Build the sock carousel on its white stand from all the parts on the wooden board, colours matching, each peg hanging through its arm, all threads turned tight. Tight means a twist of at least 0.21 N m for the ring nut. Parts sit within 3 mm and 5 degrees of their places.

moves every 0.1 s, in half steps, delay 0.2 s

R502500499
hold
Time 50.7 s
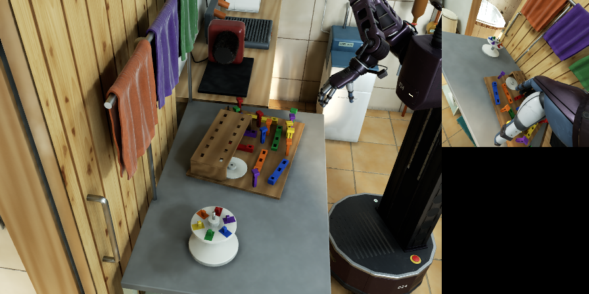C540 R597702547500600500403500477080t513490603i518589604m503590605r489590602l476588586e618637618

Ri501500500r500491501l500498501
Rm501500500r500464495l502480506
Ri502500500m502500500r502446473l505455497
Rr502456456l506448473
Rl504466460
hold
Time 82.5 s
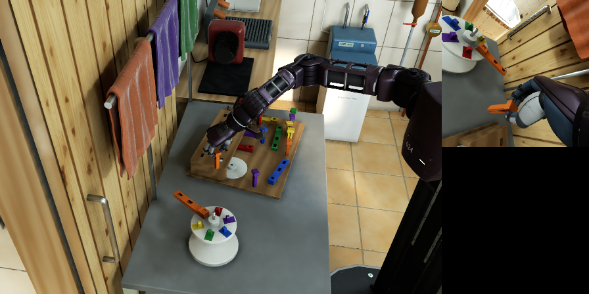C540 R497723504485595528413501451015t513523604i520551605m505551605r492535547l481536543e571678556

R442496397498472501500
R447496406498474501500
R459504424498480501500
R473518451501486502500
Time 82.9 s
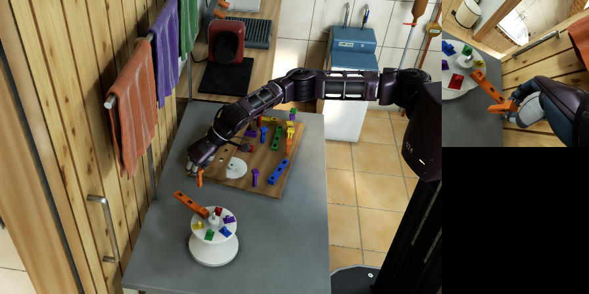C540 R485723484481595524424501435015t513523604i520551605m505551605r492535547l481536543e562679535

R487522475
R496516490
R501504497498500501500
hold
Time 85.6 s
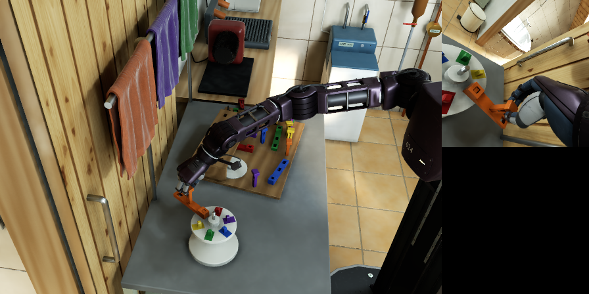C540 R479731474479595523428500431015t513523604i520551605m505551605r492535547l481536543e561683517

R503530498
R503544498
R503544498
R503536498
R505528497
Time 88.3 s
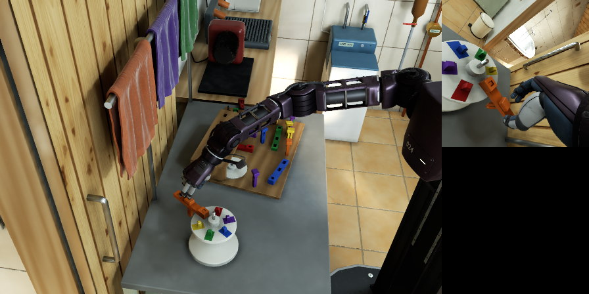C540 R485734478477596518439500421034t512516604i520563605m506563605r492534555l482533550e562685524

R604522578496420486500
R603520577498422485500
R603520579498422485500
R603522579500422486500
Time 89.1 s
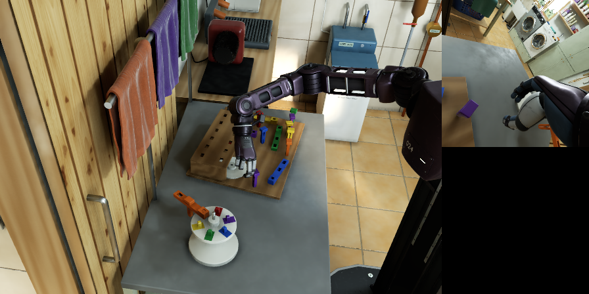C540 R525741508488599496536501407035t512516604i519564605m506563605r492534555l482533550e576689560

R599528574510424489500e505440523
R588544565508434490500e496448509
R566566548506452491500e491472494
R537578529504472495500e485502481
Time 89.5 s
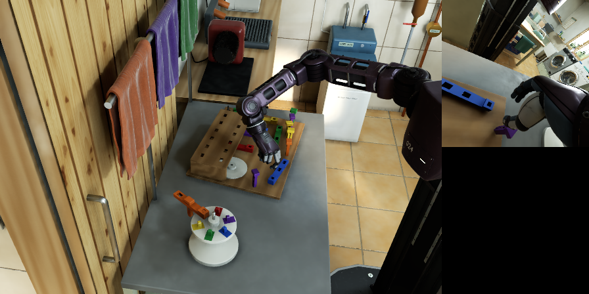C540 R546747524497600498580501440035t512516604i519564605m506563605r492534555l482533550e578678567

R516572511e481518474
R504550502502496499500e491520482
R502524499
hold
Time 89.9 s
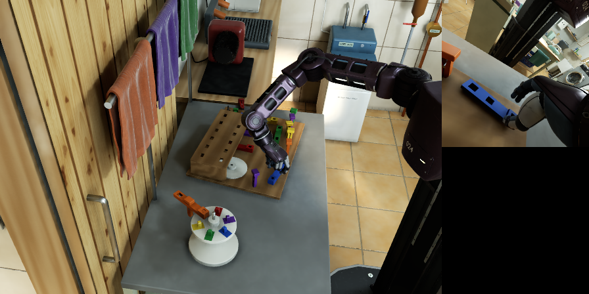C540 R551760528500600499587500451035t512516604i519564605m506563605r492534555l482533550e576678564

hold
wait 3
R501500497
hold
hold
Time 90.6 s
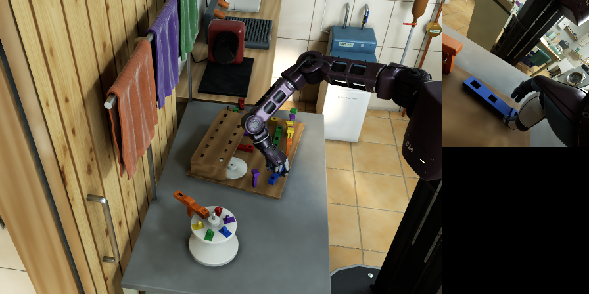C540 R551762528500600500587500451035t512516604i519564605m506563605r492534555l482533550e575680563

hold
R502510496
R501520494
R500526496
R499522498t500505500i500495500m500495500
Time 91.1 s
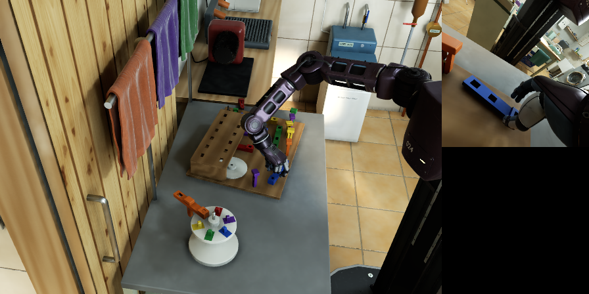C540 R550763528500600500587500451035t512516604i519564605m506563605r492534555l482533550e575681562

R502516499
R502508499m500495500
Rt500504500i500495500m500495500
R502500499i500495500m500495500
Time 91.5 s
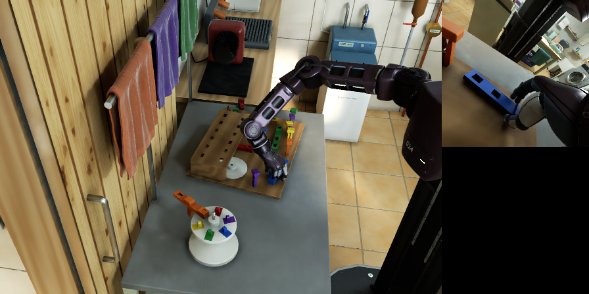C540 R550767528500600500587500451028t513519604i519560605m506560605r492534555l482533550e574684560

Rt500503500m500495500
Rt500503500i500495500m500497500
Rt500499500i500495500m500501500
Rt500501500i500499500m499499500
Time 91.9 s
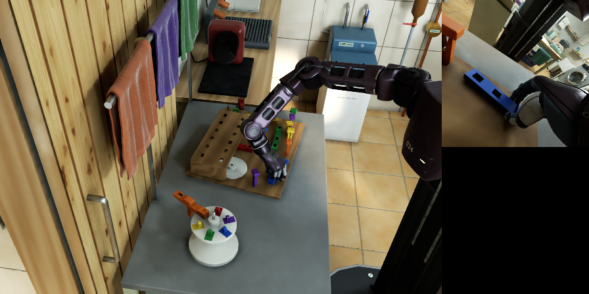C540 R550768528500600500587500451020t513522604i520555605m506554605r492534555l482533550e574684560

Rt501512497i499496498m499493498r500500499l501500499
R502486499t502524492i499491496m499488495r500500497l501500498
R502460499t503530488i498487495m499486493
R500428493501504502500t503528488l500500498e508456523
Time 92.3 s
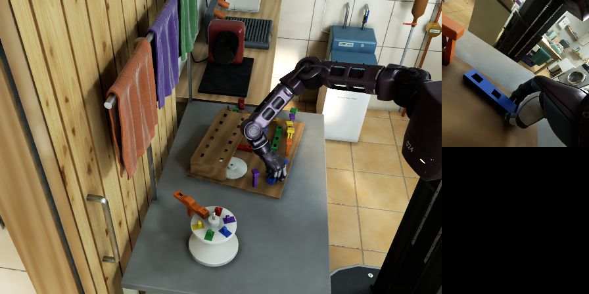C540 R550768528500600500587500451018t513523604i519553605m505553605r492534555l482533549e575684560

R498400485501510502500t503528488i498486495m500486493r500500498l500500498e510444527
R485396462500524500500m500486494r500500498e505448516
R469412432500544500500i499485495r500500498l501500498
R455442403500560500500
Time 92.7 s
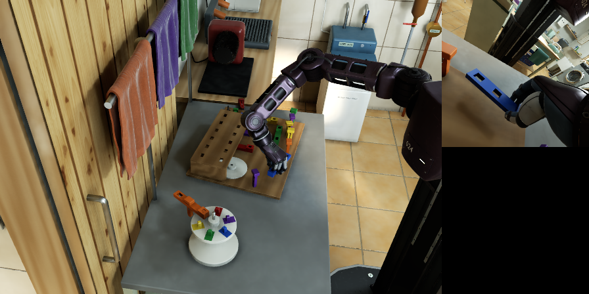C540 R550756527499600500586501449016t513524604i519553605m504553605r492534552l482533547e576677564

R447466387500570500500r500500498l500501498
R443478380499576498500e470494457
R443484380498576501500e470490453
R444484382498576501500m500485493r500501498l500501499e471484450
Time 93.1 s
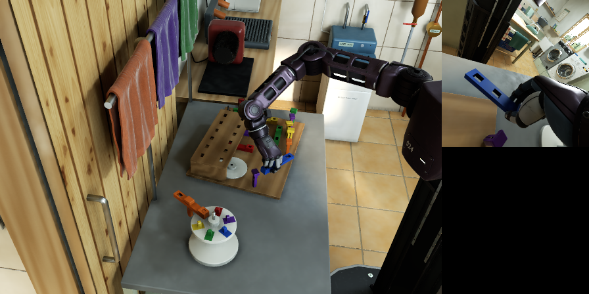C540 R540742507500600501557501418016t513524604i520553605m504553605r492533550l482534545e572671559

R446482381498576501500e470480441
R444484382498576501500e470470431
R443484380499578503500e469466418
R444484382499576503500t502527488r499501499l500500499e472460404
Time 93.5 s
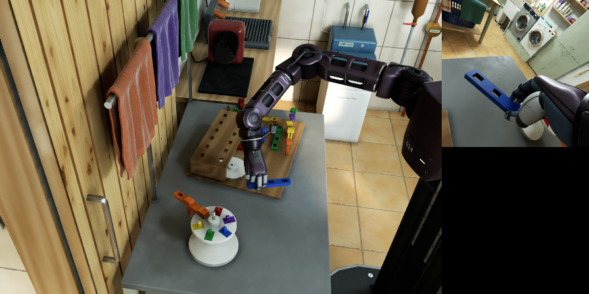C540 R530740488501600501516501401016t513524604i520553605m504553605r492534548l482535544e568669551

R444482379499576503500e475462386
R447484382499574503500e482462371
R450486392499568503500e493472374
R460494414499554503500e500488391
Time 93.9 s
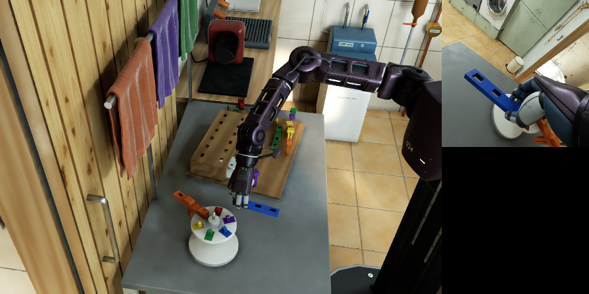C540 R518736465501600501465501406016t513524604i520553605m504553605r492535547l482535543e562662532

R472512442499536503500e501512423
R485520469499520503500e500520455
R494516487e500514478
R500504496501504502500e502502492
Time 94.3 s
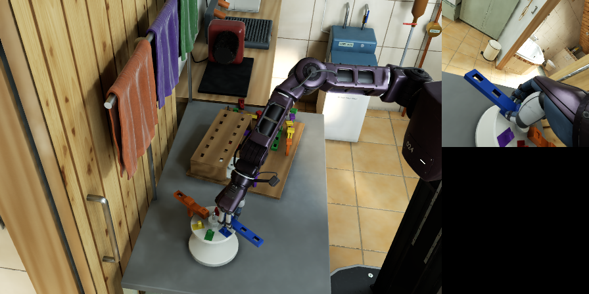C540 R510736447501600500433500426016t513524604i520553605m504553605r491535547l482535543e561659512

hold
R502498499501500502500
hold
hold
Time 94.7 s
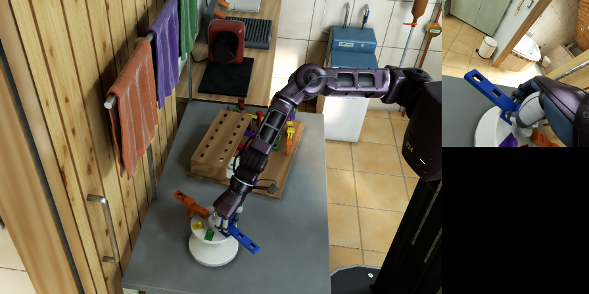C540 R509738446500600500430500429016t513524604i520553605m504553605r491535547l482535543e561661509

R503500501497498499500
R503500501496496498500
R501500502493494497500e496524524
R501502502493494497500
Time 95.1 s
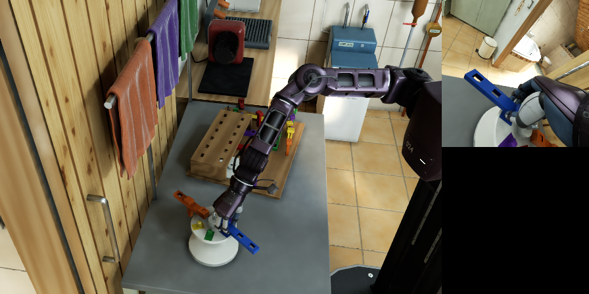C540 R509738446500600499430499428016t513524604i520553605m504553605r491535547l482535543e560662510

R501504502
R503508498e500516507
R503510498e498520504
R503512498e499518503
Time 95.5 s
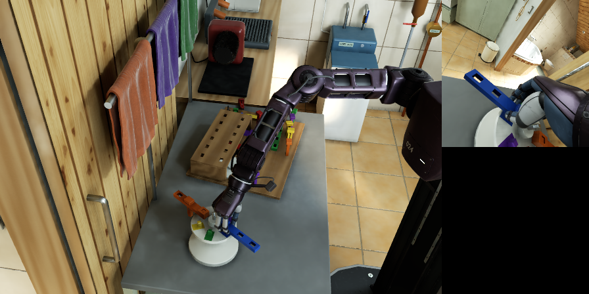C540 R509739446501600496433498426016t513524604i520553605m504553605r491535547l482535543e560666513

R503510501e498518504
R503510498t501527489i497485494r500501500
R503512501
R502510499
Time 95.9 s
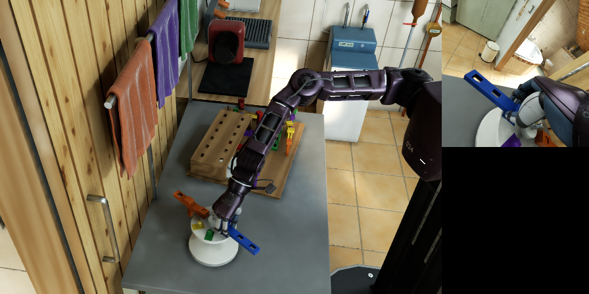C540 R509741446501600496433498426016t513524604i520553605m504553605r491535547l482535543e560668514

R500508500
R500508500
R500510500
R503510501
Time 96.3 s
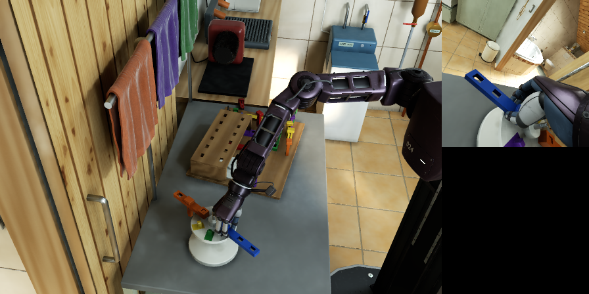C540 R509743446502600496433498426016t512524604i518553605m504553605r491536547l482535543e560670513

hold
hold
R500500500
hold
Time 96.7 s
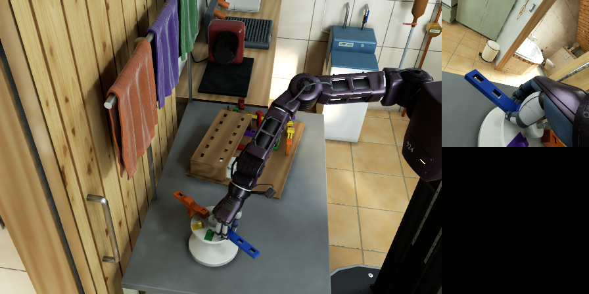C540 R509745446502600496433498426016t512524604i518553605m504552605r491536547l482535543e560672513

hold
R502498499
hold
hold
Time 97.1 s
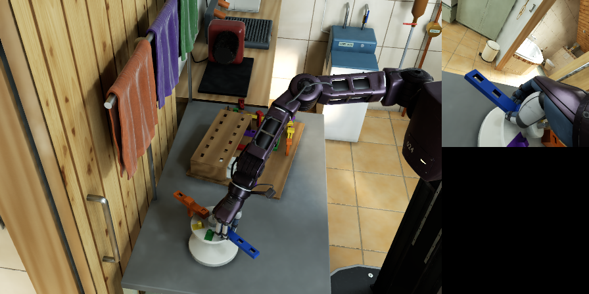C540 R509745446501600496433498426016t512524604i518553605m504552605r491536547l482535543e560672513

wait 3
R500500500t500516495i500492497m501492496
Rt500502500i500499500m500499500
Rt500498500i500502500m500502500
Rt500497500i499504500m499504500
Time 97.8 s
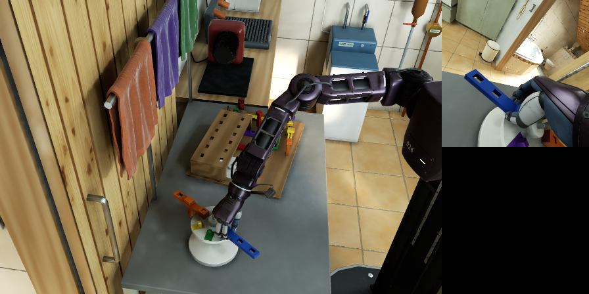C540 R509745446501600496433498426016t512524604i519553605m504552605r491536547l482535543e560672513

Rt500493500i500508500m499509500r500500501l500500501
Rm500508500r500500503l500499503
Rt500496500i501504500m501505500r500499503l500498505
Rr500498505l500499503
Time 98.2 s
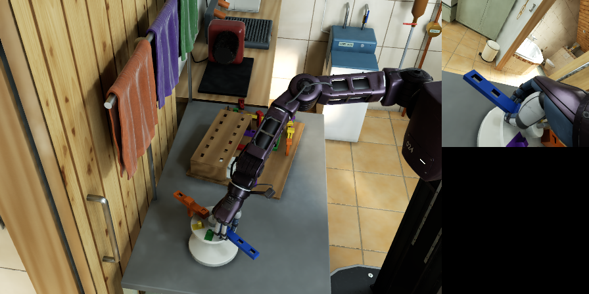C540 R509745446501600496433498426028t512518604i518559605m504559605r491536547l482535543e560672513

Ri501500500m501500500r500499503
R503496498t500501500r500501503l501500501
Rr500500502
Rl500500501
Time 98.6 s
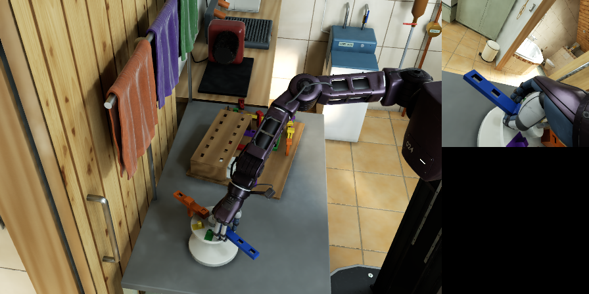C540 R509745446502600496433498426033t512516604i519561605m505562605r492534552l481533547e560672513

Rr500500501l500500501
Rr500500501l500500501
Rr500500501l500500501
Rl500500501
Rr500499501
R504498500l501500501
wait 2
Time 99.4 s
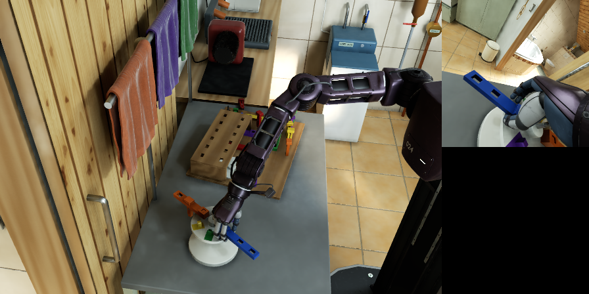C540 R509744446502600496433498426032t512517604i520561605m505562605r492534555l482533549e560672513

hold
R503474501
R504450507500502500500t500499500i500501500
R512440537499514498500e500454552
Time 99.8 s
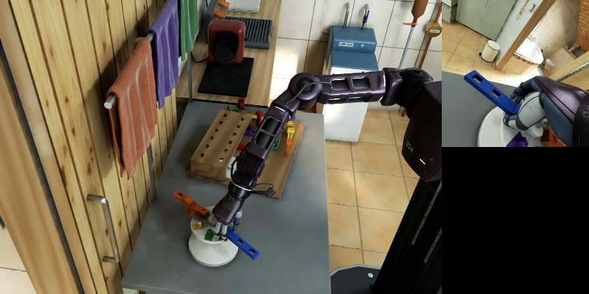C540 R509744446502600496433498426032t512517604i520561605m505562605r492534556l482533550e560671513

R523452573498530497500e504458585
R528474603494542494500e511470607
R531492620494548494500e520486618
R534506625494550494500e527502618
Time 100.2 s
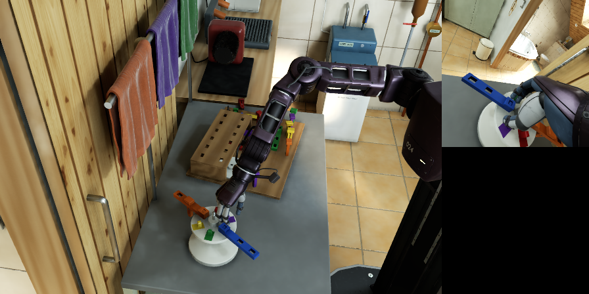C540 R511734455502600495424498435033t512516604i520562605m505562605r492534556l482533550e560664523

R534508625492550495500e535512615
R534508625492552495500e544514610
R534506625492552495500e551518607
R535508622492550495500e557516597
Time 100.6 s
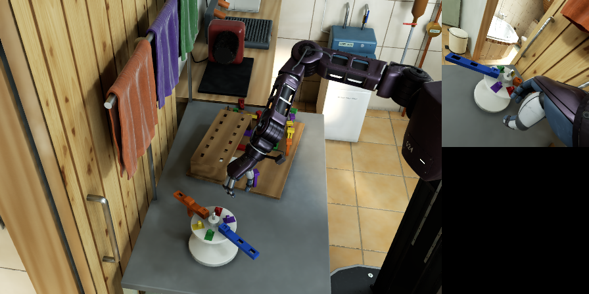C540 R518735483502599488405498468033t512516604i520562605m505562605r492534556l482533550e568664551

R534508625492550498500
R534510625492550498500
R533504623493550500500
R535506622493550500500e577512572
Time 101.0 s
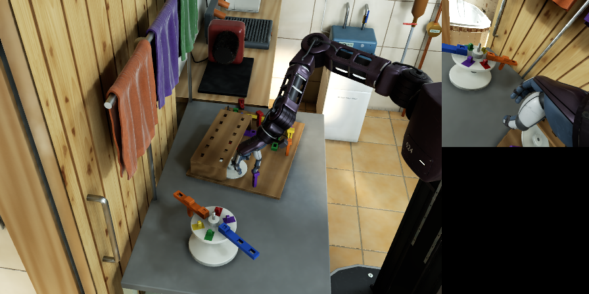C540 R524736505499598482400498498033t512516604i520562605m505562605r492534556l482533550e577666565

R535506622493550500500
R535508622493550500500
R533508623492550503500
R534508625493550504500
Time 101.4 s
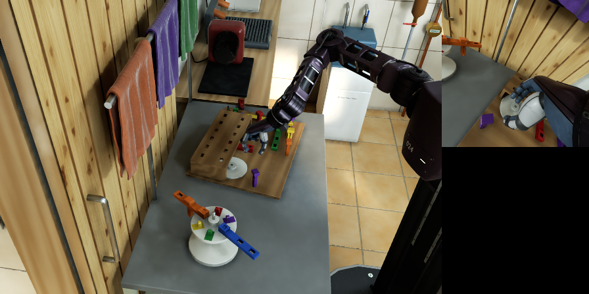C540 R531738532491597478407500536033t512516604i520562605m505562605r492534556l482533550e596670583

R533506623493550504500
R534506621493550504500
R533508619493550504500
R531512608496546505500
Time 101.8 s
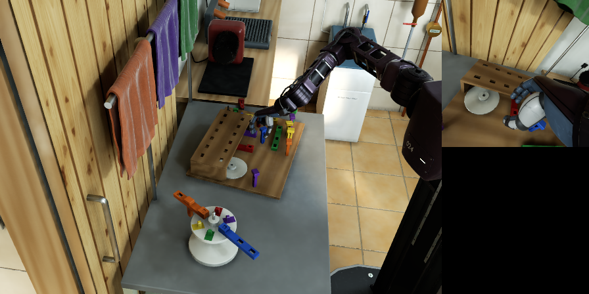C540 R537739554481596477421500562033t512516604i520562605m505562605r492534556l482533550e610672590

R525518595498540504500
R517532560499524503500
R508540528499512503500
R500530504
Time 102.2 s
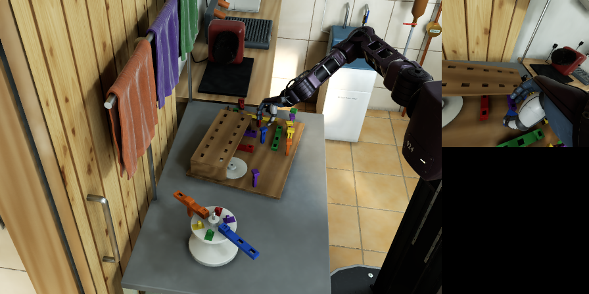C540 R543743576472594481444500583033t512516604i520562605m505562605r492534556l482533550e623673593

R499512498
hold
hold
hold
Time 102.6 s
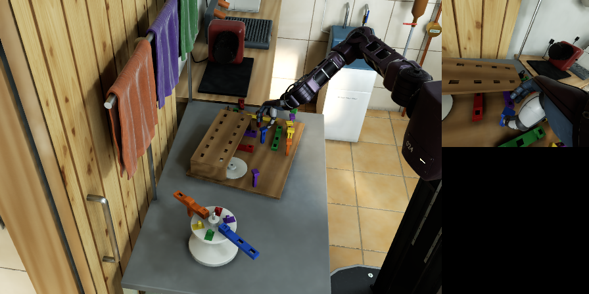C540 R543747577471594481445500584033t512516604i520562605m505562605r492534556l482533550e621673593

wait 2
R497500495
hold
R498500497
hold
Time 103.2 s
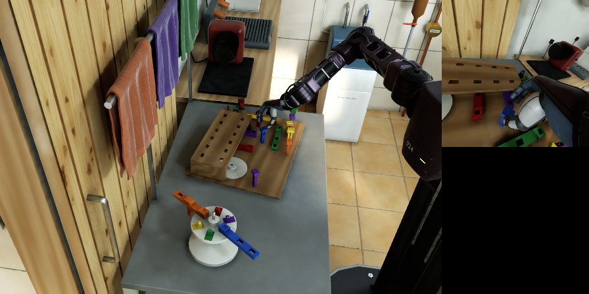C540 R543747577471594481445500584033t512516604i520562605m505562605r492534556l482533550e621673593

hold
R503512498501498497500
R506524498
R505530497
R503526498500498500500t500505500i500495500m500495500
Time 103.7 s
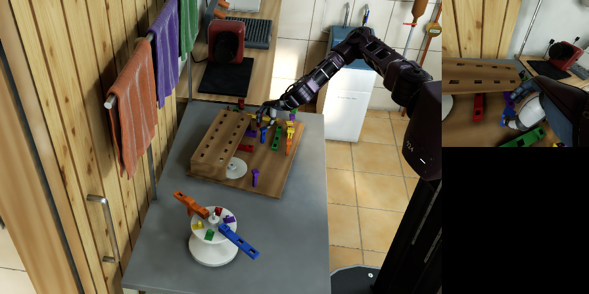C540 R543748576472594481445500583033t512516604i520562605m505562605r492534556l482533550e620673593

R501518497
R501510497t500505500i500495500m500495500
Rt500504500i500495500m500495500
Rt500504500i500495500m500495500
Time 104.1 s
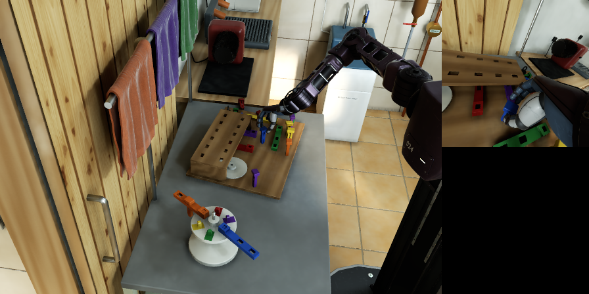C540 R543753576472594481444500583025t512520604i520558605m505558605r492534556l482533550e617673592

Rt500504500i500495500m500495500
Rt500504500i500495500m500495500
Rt500502499i500499499m500499499
Rt501508498i499497499m500497498r500500499l500500499
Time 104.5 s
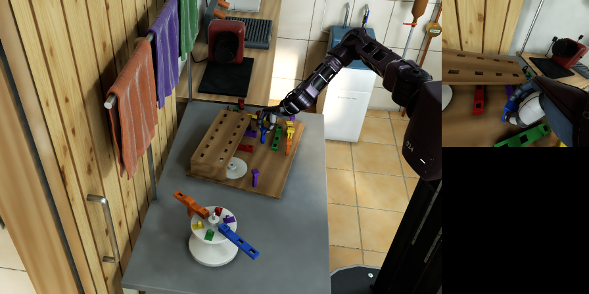C540 R543753576472594481444500583018t513523605i520554606m505553606r492534556l482533550e617673592

Rt501514496i499495498m500495497r500500497l500500498
R500486500t501515495i499493498m500493497
R500462500t501515496i499492498l501500498
R498436489500498500500t501514496m500492497r500500498l501500498
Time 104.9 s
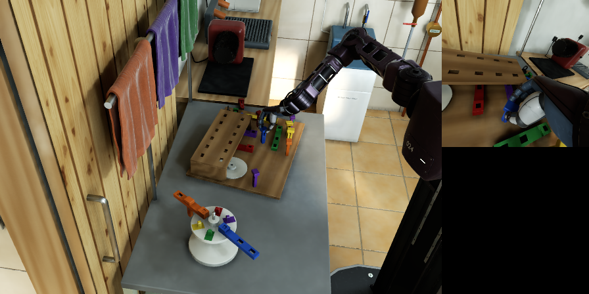C540 R543753576472594481444500583016t513524604i520553605m505553605r492534555l482533549e617673592

R495416470500490500500r500500498
R489420441501480502500r500500498l500500498
R483442409501466502500
R476470387500458500500r500500498l500500498
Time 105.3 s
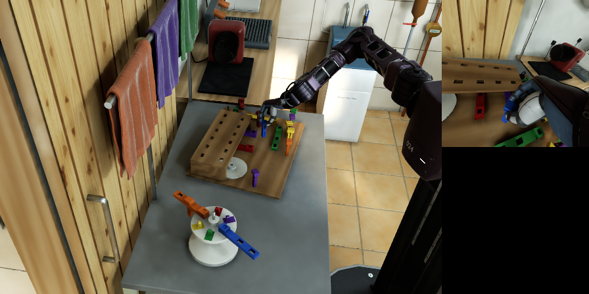C540 R543740573473594480441500580015t513524604i520552605m506552605r492533552l483533546e623672593

R474482377499454498500
R474486377500454500500
R474486377500454500500r500501498l500501499
R476486376500454500500
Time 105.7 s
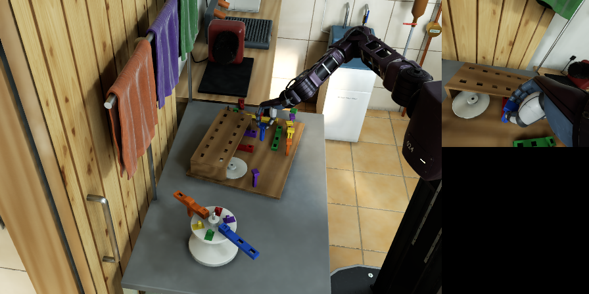C540 R538734552480594473421500561015t513524604i520552605m506552605r492533550l482533544e613672591

R476486376502454499500e424494466
R476486376502454499500e421492458
R474486377500456500500e420486452
R475486378500456500500
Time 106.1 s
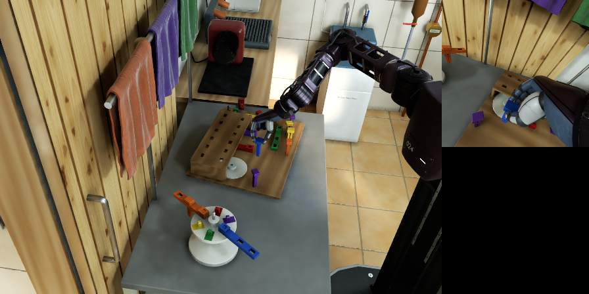C540 R534732530488594469407500537015t513524604i520552605m506552605r492534548l482534543e602672586

R476484376500454500500r499501499l500501499
R477484375500454500500
R476486376500454500500
R476484376501454502500
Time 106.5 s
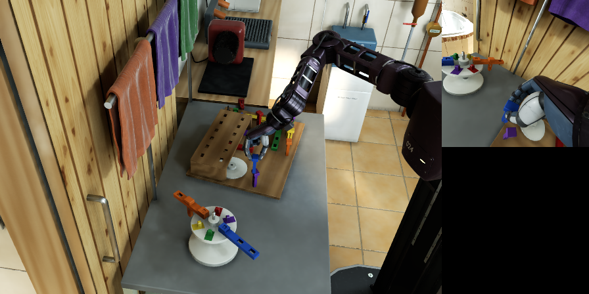C540 R529729507498595468400500507015t513524604i520552605m506552605r492534548l482534543e586669575

R476484376501454502500e438480414
R477484375501454502500e443476406
R477486377500456500500e450478402
R477486377500456500500e456486393
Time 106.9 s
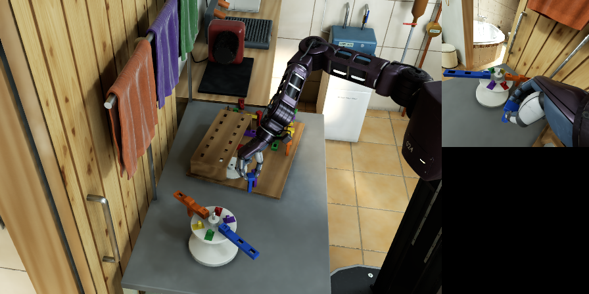C540 R524727482508595470403500476015t513524604i520552605m506552605r491535547l482535543e573667560

R476484376501456502500
R479484381499456503500
R483486390499460503500
R486498414499468503500
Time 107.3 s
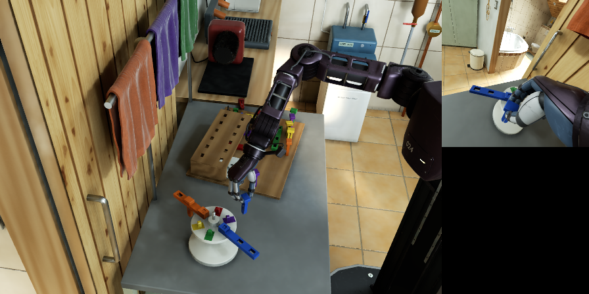C540 R518724455517595475417501445015t513524604i520552605m506552605r491535547l482535543e562665533

R492516443501478502500
R498522471500488500500
R500514488
hold
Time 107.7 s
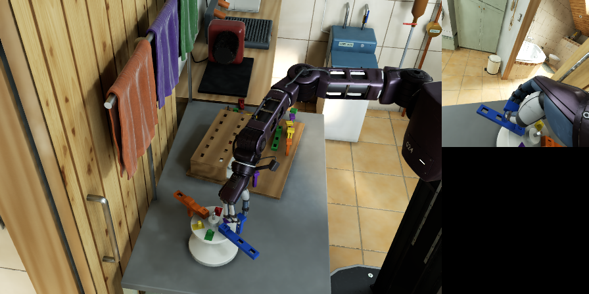C540 R515725440522595479429500429015t513524604i520552605m506552605r491535547l482535543e560672520

hold
hold
hold
hold
